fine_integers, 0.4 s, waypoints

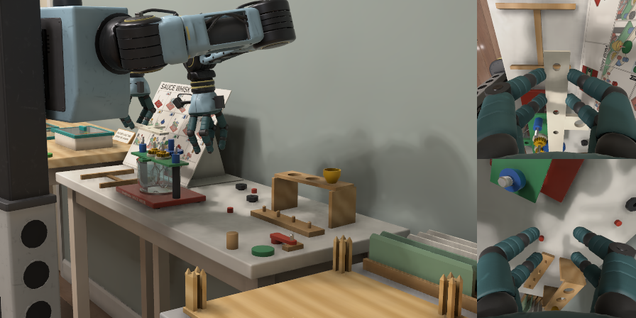R 398 -62 149, 5 -10 -99, 96 28 2, 39, tips 19 -28 131, 19 28 131, -19 27 131, -19 -27 131. L 439 300 170, 1 1 -100, 98 -19 0, 21, tips 18 19 129, 19 -19 130, -19 -19 130, -19 19 130. Base. Camera -755 -1329 430, 69 70 -18, 71 -70 0
39816,-6164,14938,18320,24304,-806,3909,1862,-2758,13079,1857,2771,13097,-1857,2741,13096,-1857,-2698,13069,43895,29985,16960,-24186,-19974,-183,2122,1827,1869,12932,1857,-1873,13029,-1857,-1883,13026,-1857,1866,13001,0,0,0

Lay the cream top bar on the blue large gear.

49227,-13827,4682,23493,20879,19,3942,1862,-2805,13060,1857,2793,13090,-1857,2741,13106,-1857,-2744,13076,39864,14757,18592,-24280,-19873,-26,658,1834,-260,11917,1857,1656,10897,-1857,1649,10893,-1857,-1664,11030,7,-5,0
